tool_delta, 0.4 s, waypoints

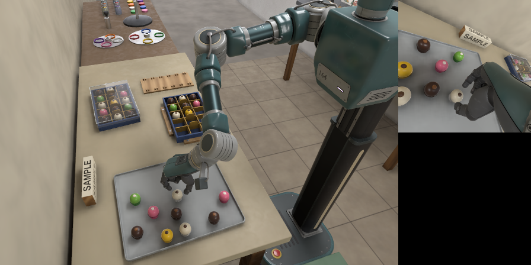R -60 654 459, -2 100 0, -97 -2 23, 21, tips 15 21 124, 15 72 125, 6 43 74, -10 41 66, -22 39 59. Base. Camera 1559, 0 68 73, 100 0 0

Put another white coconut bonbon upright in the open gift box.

R499502516500500500498t500502500i500500500m499500500r500500499l500500500 B500500500
